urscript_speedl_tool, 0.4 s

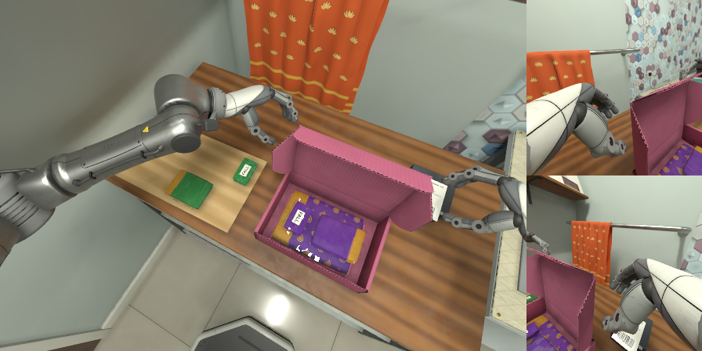R 348 479 176, -48 80 36, 20 -30 93, 54, tips 13 16 134, 25 86 135, 6 86 135, -11 86 131. L 22 478 355, 57 80 -19, -67 31 -68, 54, tips 13 -16 134, 25 -86 136, 6 -86 135, -11 -86 131. Base. Camera 729, -3 90 44, 100 4 0

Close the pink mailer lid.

speedl(in_tool([0.007, 0.005, 0.003, 0.01, 0.02, -0.03]), a=5) # right
rq_move(122) # right
set_thumb([0.000, 0.000, 0.000]) # right
set_index([0.000, 0.000, 0.000]) # right
set_middle([0.000, 0.000, 0.000]) # right
set_ring([0.000, 0.000, 0.000]) # right
speedl(in_tool([0.000, 0.001, -0.001, 0.00, 0.00, 0.00]), a=5) # left
rq_move(123) # left
set_thumb([0.000, 0.000, 0.000]) # left
set_index([0.000, 0.000, 0.000]) # left
set_middle([0.000, 0.000, 0.000]) # left
set_ring([0.000, 0.000, 0.000]) # left
set_base([0.000, 0.000, 0.000])
